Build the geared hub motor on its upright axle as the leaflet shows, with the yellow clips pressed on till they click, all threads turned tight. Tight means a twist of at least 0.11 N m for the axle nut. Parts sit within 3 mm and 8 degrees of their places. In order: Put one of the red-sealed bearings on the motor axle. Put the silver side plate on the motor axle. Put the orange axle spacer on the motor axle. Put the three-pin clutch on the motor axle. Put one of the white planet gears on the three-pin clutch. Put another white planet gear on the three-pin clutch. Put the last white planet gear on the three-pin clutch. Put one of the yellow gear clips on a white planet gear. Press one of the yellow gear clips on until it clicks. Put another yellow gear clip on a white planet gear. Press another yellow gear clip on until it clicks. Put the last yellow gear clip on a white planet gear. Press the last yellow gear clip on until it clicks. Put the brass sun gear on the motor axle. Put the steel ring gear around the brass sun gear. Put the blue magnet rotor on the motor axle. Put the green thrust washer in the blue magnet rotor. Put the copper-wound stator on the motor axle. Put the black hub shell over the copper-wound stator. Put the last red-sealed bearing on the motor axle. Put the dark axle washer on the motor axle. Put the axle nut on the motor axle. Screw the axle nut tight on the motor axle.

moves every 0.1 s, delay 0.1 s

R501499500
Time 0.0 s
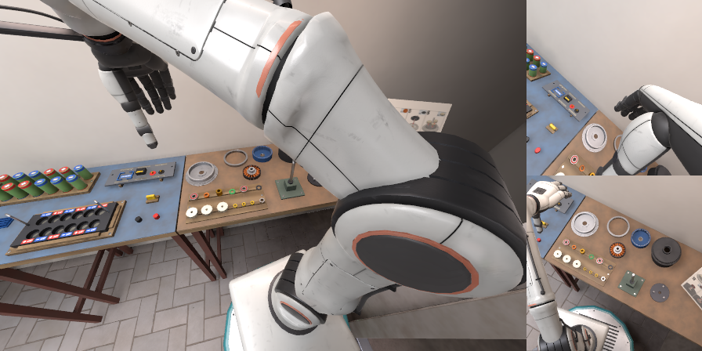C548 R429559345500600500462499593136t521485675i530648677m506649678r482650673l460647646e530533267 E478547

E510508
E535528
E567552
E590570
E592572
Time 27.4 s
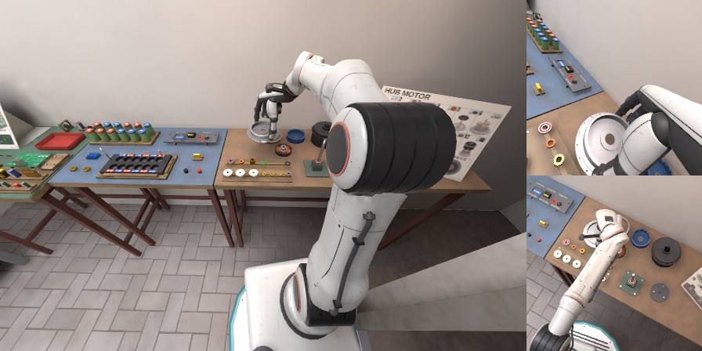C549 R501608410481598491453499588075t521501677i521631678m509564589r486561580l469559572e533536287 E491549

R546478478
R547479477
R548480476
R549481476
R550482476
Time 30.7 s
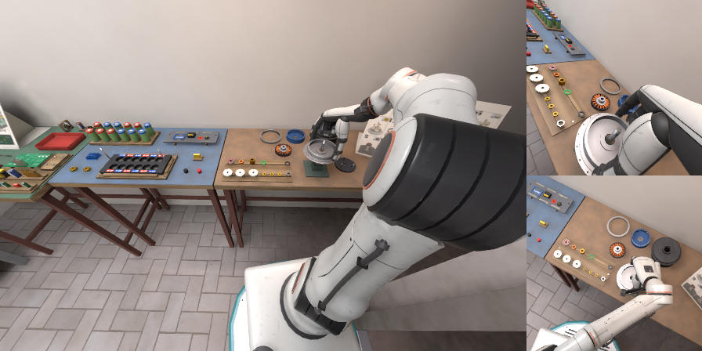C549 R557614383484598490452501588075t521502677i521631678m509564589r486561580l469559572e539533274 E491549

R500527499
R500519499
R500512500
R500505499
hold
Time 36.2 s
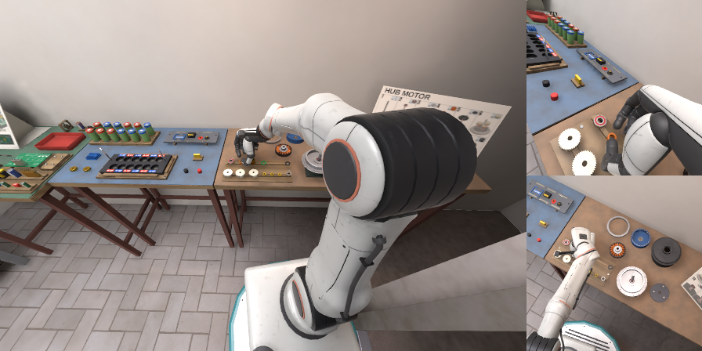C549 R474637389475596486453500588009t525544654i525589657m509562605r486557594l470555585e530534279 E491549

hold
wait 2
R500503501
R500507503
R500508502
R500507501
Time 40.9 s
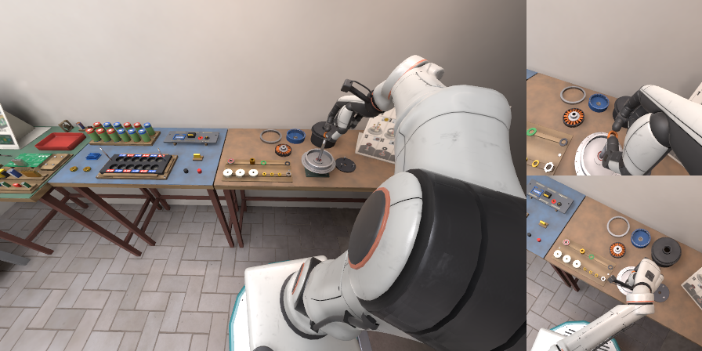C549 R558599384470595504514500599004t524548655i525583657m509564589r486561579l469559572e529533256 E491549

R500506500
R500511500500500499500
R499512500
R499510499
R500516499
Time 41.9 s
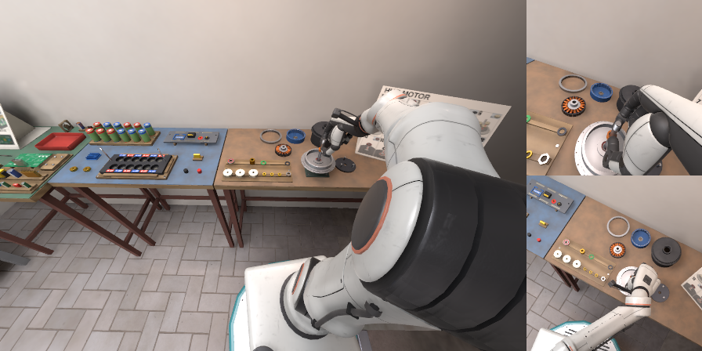C549 R558618384471596504513500599003t524549654i526582657m509564589r486561579l469559572e531533259 E491549

R499525499
R499515500
R499508499
hold
hold
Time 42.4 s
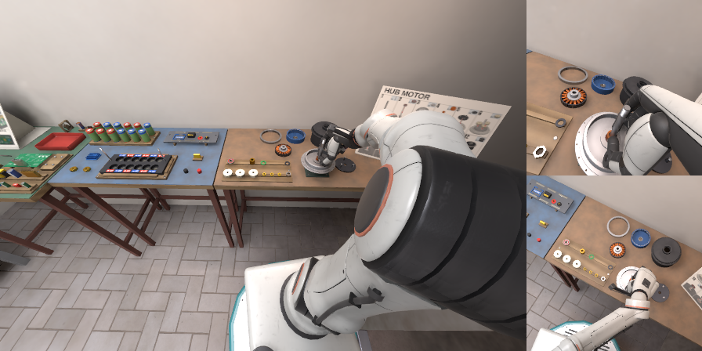C549 R558628384471596504513500599003t524549654i525583657m509564589r486561579l469559572e532532262 E491549

Rt501506498i501494498
Rt500502499i500498499
Rt500499500i500501500
Rt500498500
Rt500497500i500502500
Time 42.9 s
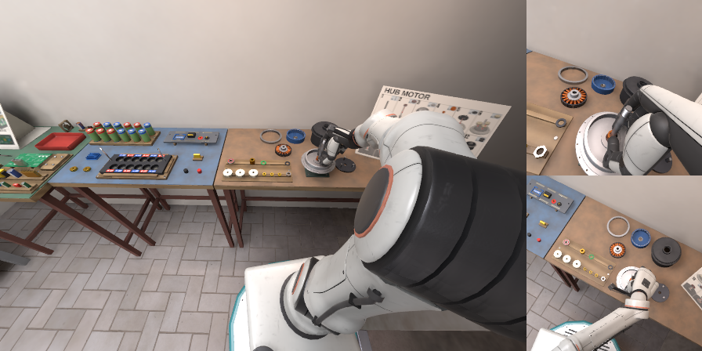C549 R558628384471596504513500599004t524548654i525583657m509564589r486561579l469559572e532532261 E491549

R500499500t500497500i499504500m500499503r500499502l500499502
Rt500499500m500499508r500496505l501498505
Rt501500500i500502500m500499508r500495507l501497508
R500498500m500500509r500498508l501499505
R500492500m499499507r500500506l501500503
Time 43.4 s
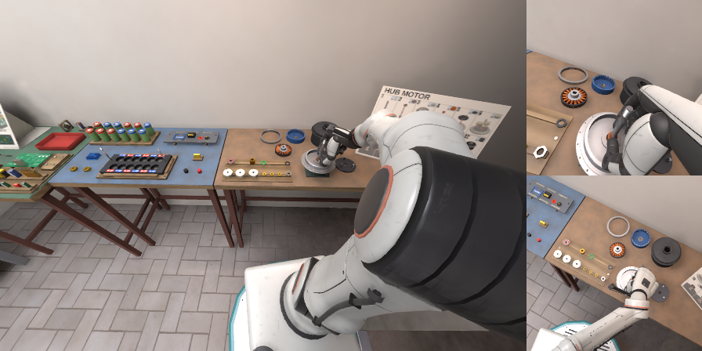C549 R558628384471596504513500599008t524546654i525587657m509563597r486557586l469556579e532532261 E491549

R500485500m500498505r500501505l501500502
R500481500m500500503r500500503l500500502
R500482499m500501502r500500503l500500502
R500489499l500500502
Rm500500501l501500502
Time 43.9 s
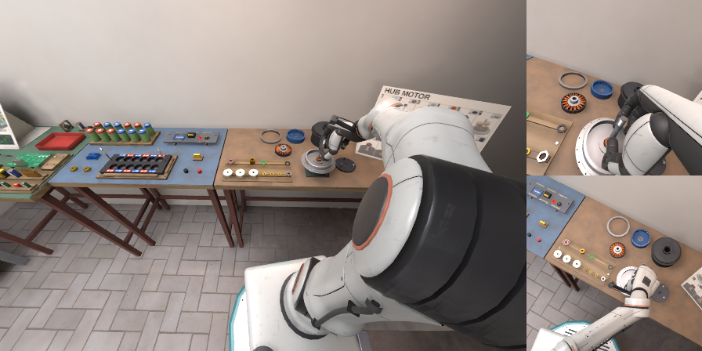C549 R558621384471596504514499599008t524546654i525588657m509562604r486557593l469556582e531532259 E491549

hold
Rl501499501
Rl500499501
Rt500495506i498507507
Rt500479518i496525519
Rt500461522i496546520
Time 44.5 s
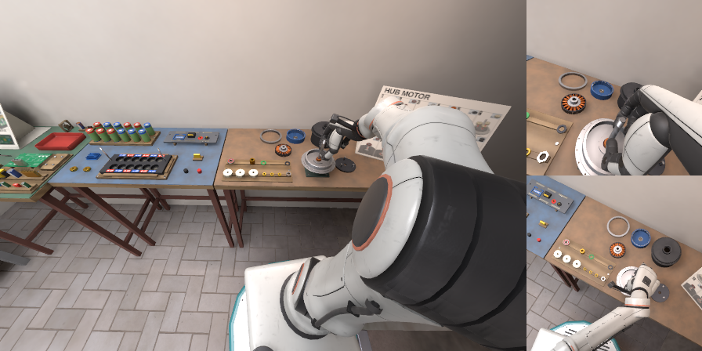C549 R558620384471596504513500599014t524542659i524593663m509562605r486557594l469555584e531532259 E491549

Rt499454514i499545510
Rt497461502i501526500
R500499500i501513497
hold
hold
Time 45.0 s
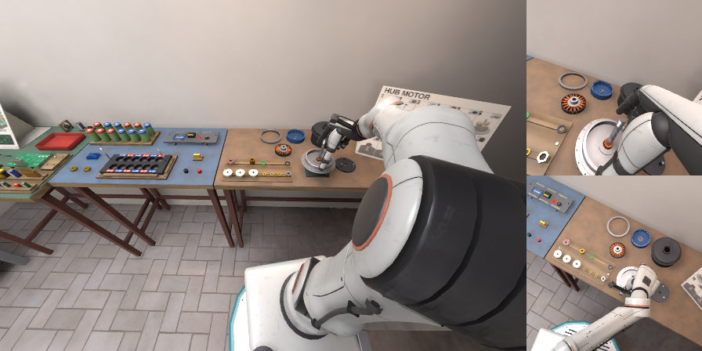C549 R558620384471596504513500599097t522485676i522646677m509562605r486557594l469555584e531532259 E491549

hold
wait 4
R505488500500503500500t500509502i500490502
R512477501500507500500t500514502i500484502
R528477502499512500500t500514501i500485501
R543487503499517499500t500510500i500489500
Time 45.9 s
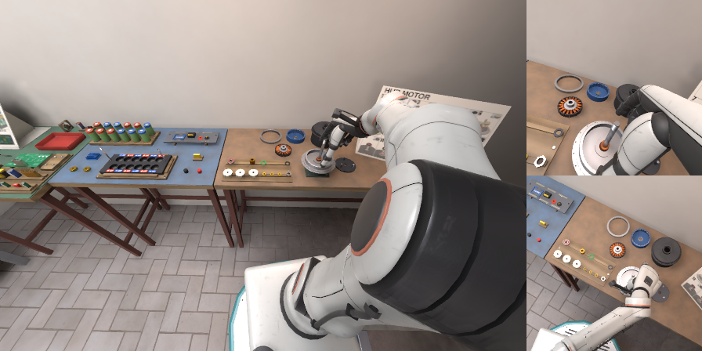C549 R560615384471596506518500598085t522493677i522637678m509562605r486557594l469555584e530533258 E491549

R549501505499519499500t500509499i500489499
R548513505499519499500t500510500i500489500
R542526505500519499500t500510500i500489500
R535534505500519498500t500511500i500494500
R524537504499516498500t499500500i500498500
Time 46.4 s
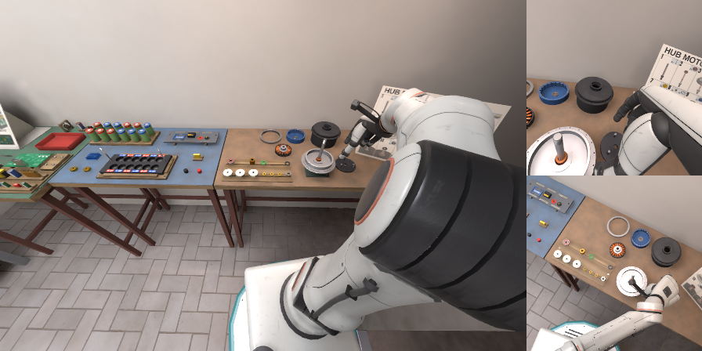C549 R584618387474596513550501587058t522510677i522618678m509562605r486557594l469555584e533532264 E491549

R513533503500512498500t500503500i500494500m500500498r500500498l501500499
R505521501500507498500t500502500i500499500m499500500r499500500l501500500
Rm500500501r500500501
Rt500503500r500500501l500500501
hold
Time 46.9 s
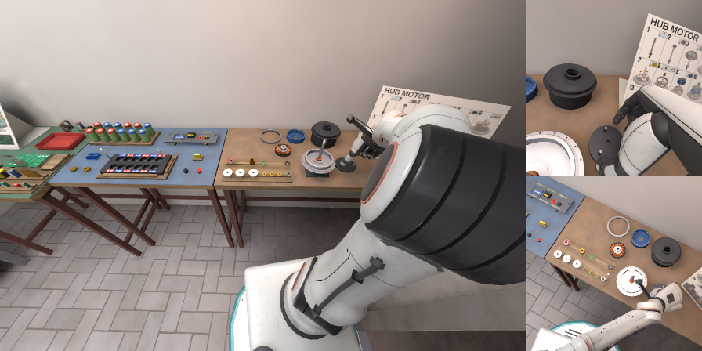C549 R592631389478596517565501576050t522516677i522614678m509562605r486557594l470555584e536533268 E491549

hold
hold
R501506502
R503513504
R502517503
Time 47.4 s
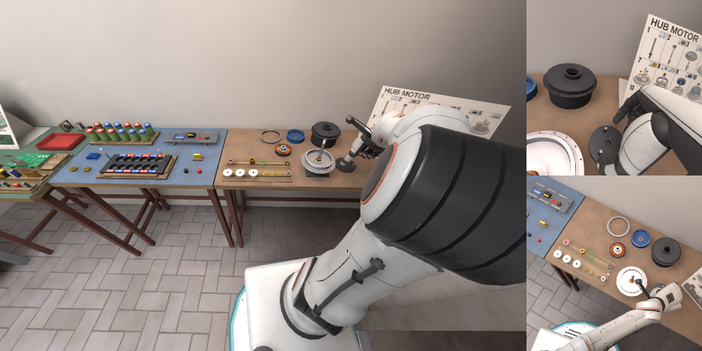C549 R592632390479596517565501576049t522518677i522614678m509562606r486557594l470555585e537533269 E491549

R501515500
R500512499
R500509499
hold
R499502499500501500500
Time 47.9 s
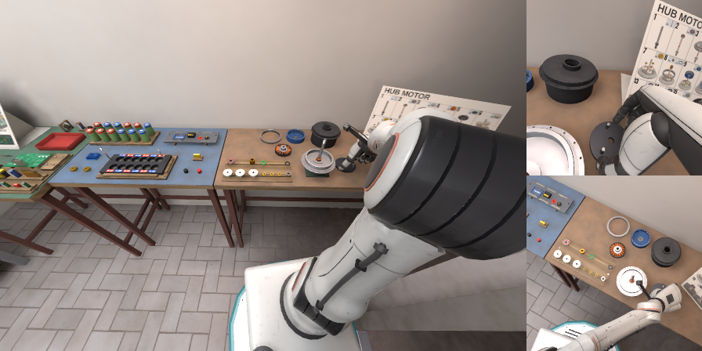C549 R592639390479596517565501576049t522518677i522615678m509562606r486557594l470555585e539533272 E491549

Ri499500500
R499502499500500500500
Rt499500499
hold
Rt499503500
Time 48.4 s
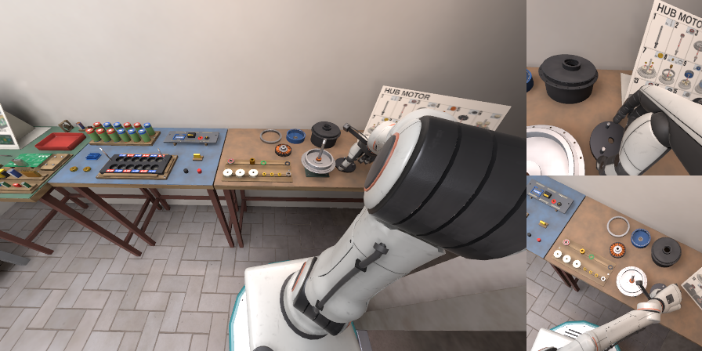C549 R592639390479596517565501576049t522518676i521615678m509562606r486557594l470555585e539533272 E491549

R500499500t500505500
R500497500
Rt500505500
Rt500504500
Rt500499500
Rt500511499i501487499m500500498r500500498l501500498
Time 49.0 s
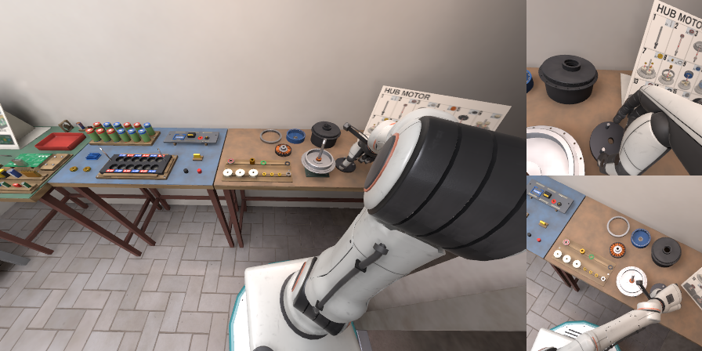C549 R592639390479596517565501576044t522523676i521615678m509562606r486557594l470555585e539533272 E491549

Rt502524496i503475497m500499495r500500496l501500496
Rt502534493i503468494r500500496
Ri503470494m500500495r500500496l501501496
Rm500500495r500500496l501501496
R500499499m500500496r500501496
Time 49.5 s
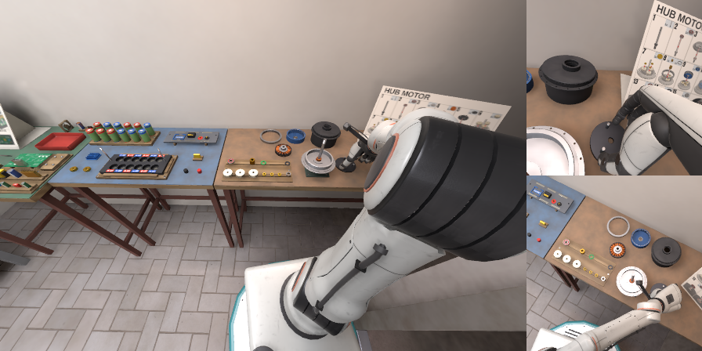C549 R592639390479596517565501576040t521525677i522610678m509561599r486557589l470556579e539533272 E491549

Rm500500496r500501496l500501497
Rm500500496r500501496l500501497
Rm500500496r500501496l500501497
Rm500501496r499501497l500501497
hold
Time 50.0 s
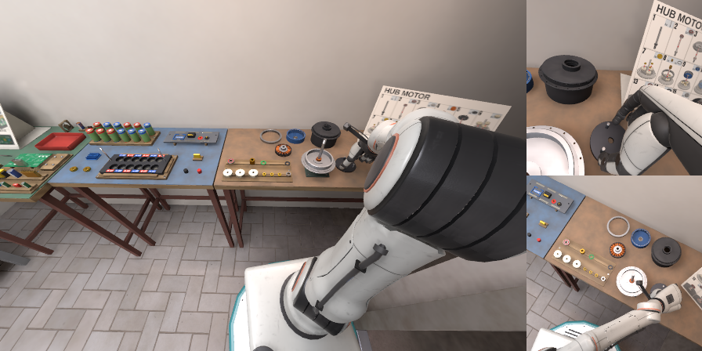C549 R592639390479596517565501576040t521525677i522610678m509561592r486558582l470558574e539533272 E491549

R499497500m500502498r499502498l500501498
R499493500
R499485500
R499477499m500501499r500502499
R497466499
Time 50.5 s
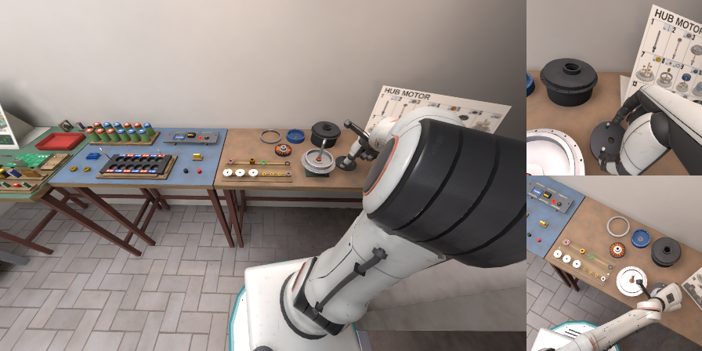C549 R592635390479596517565501576041t521525677i522610678m509564589r485560580l469559572e538533271 E491549

R494459498
R489452498
R484452497
R479452496
R475455495
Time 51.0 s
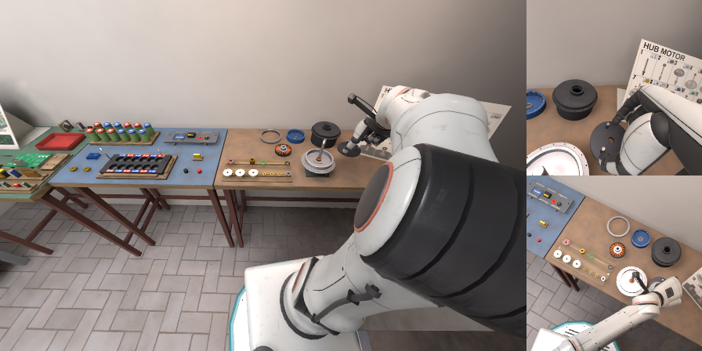C549 R586612389479596518566500575041t521525677i522610678m509564589r486561579l469559572e533532262 E491549

R470458494
R466463493
R463469493
R463475493499498501500
R466485494
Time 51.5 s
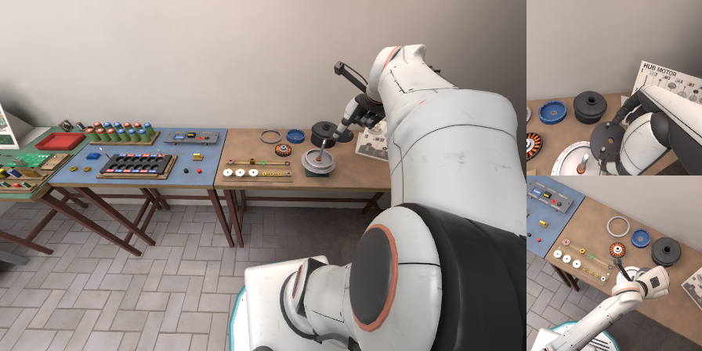C549 R569593386479596518566500575041t521525677i522610678m509564589r486561579l469559572e528534250 E491549

R471494495
R480505496
R489510498
R495508499
hold
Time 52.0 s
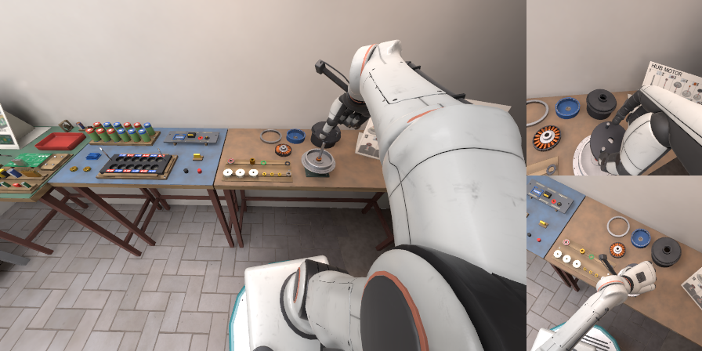C549 R558593383479596517565501576041t521525677i522610678m509564589r486561579l469559572e528535244 E491549

hold
hold
hold
R501504501500501501500
R501508501500502501500
R500509501
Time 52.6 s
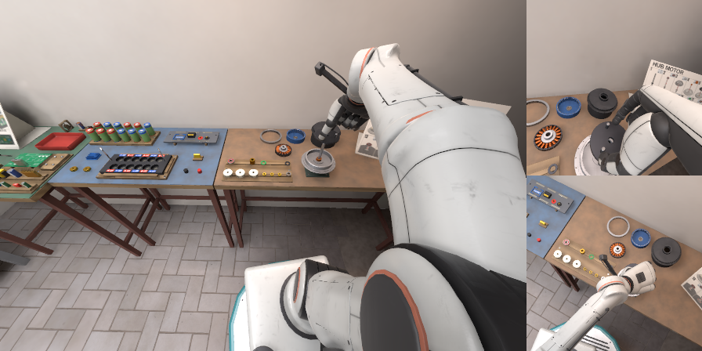C549 R558595384478596517565502576041t521525677i522610678m509564589r486561579l469559572e528535244 E491549

R500507500
R500509499
R500512499
R500518500
R500525499
